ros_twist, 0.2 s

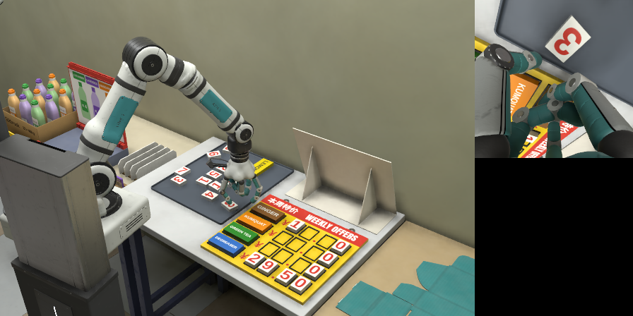R 461 -234 58, -5 0 -100, 82 -56 -4, 65, tips 0 -36 147, -14 4 118, 25 35 147, -25 35 147, 20 7 91. Base. Camera -870 -1069 1173, 72 45 -52, 51 -86 -4

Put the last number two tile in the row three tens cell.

twist: {linear: {x: 0.184, y: 0.175, z: -0.004}, angular: {x: -0.08, y: -0.04, z: -1.35}}
gripper: {position: 0.066}
thumb: {thumb_x: 0.000, thumb_y: 0.000, thumb_z: 0.000}
index: {index_x: 0.000, index_y: 0.000, index_z: 0.000}
middle: {middle_x: 0.000, middle_y: 0.000, middle_z: 0.000}
ring: {ring_x: 0.000, ring_y: 0.000, ring_z: 0.000}
little: {little_x: 0.000, little_y: 0.000, little_z: 0.000}
cmd_vel: {linear: {x: 0.000, y: 0.000}, angular: {z: 0.00}}
